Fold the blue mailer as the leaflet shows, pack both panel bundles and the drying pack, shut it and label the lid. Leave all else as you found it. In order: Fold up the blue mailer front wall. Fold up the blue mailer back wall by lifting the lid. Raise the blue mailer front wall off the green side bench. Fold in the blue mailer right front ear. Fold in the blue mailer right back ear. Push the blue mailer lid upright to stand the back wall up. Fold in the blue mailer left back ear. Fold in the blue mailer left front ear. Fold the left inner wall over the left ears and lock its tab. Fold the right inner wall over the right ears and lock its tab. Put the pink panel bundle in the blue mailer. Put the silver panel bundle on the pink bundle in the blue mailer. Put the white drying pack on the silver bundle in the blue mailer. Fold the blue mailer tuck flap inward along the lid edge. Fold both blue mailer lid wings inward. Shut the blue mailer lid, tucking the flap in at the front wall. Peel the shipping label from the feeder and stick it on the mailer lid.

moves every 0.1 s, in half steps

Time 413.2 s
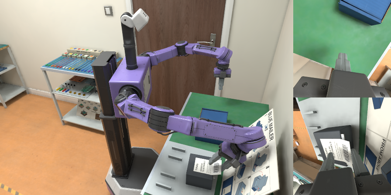C534 R559692397453587516582550473044e504632406 L604683534497598483402500517000e554640609

hold
hold
R500500500500500500460
R500500500500500500460
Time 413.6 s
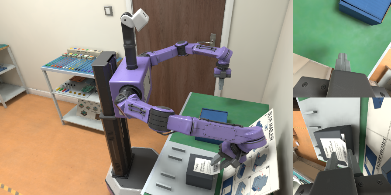C534 R559692396453587516582550472012e504632406 L604683534497598483402500517000e554640609

R500500500500500500473
hold
hold
hold
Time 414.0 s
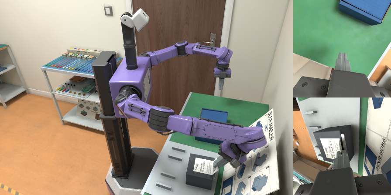C534 R559692396453587516582550472000e504632406 L604683534497598483402500517000e554640609

R499492502500498500500
R500460504503492495500
R502422510506484487500
R503390517510472480500e465458494
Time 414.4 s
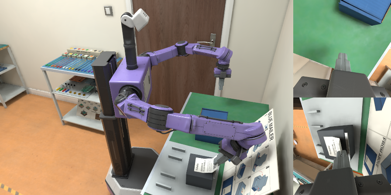C534 R559686397455588515585548477000e503630406 L604683534497598483402500517000e554640609

R505382527511462474500e458452495
R508408542511450468500e451464487
R510442556510440462500
R513472569510432458500
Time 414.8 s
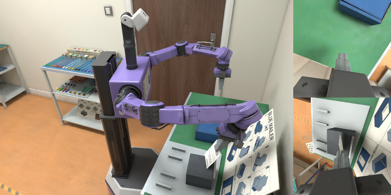C534 R561673403466594510594534502000e496624405 L604683534497598483402500517000e554640609

R515488574511426456500
R516494580509424455500
R516496580509424455500
R516498581506424456500
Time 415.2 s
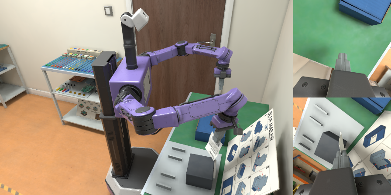C534 R563672415486599505591511540000e489627400 L604683534497598483402500517000e554640609

R516498580501424458500
R515498579494424459500
R515498579488424461500e484528488
R516498580484422461500
